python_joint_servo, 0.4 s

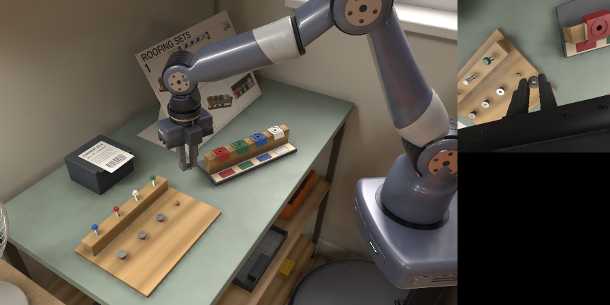R joints 9 42 69 0 69 52, 581 -80 107, 0 0 -100, -88 -48 0, 17. Torso joints 455. Base. Camera 554 616 672, -8 -79 -61, -100 9 1
arm.servo_j([0.155, 0.738, 1.201, 0.003, 1.201, 0.915])
arm.gripper.move(0.017)
torso.move(0.455)
base.move(0.000, 0.000, 0.000)

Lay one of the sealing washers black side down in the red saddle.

arm.servo_j([0.309, 0.630, 1.363, 0.001, 1.149, 0.763])
arm.gripper.move(0.013)
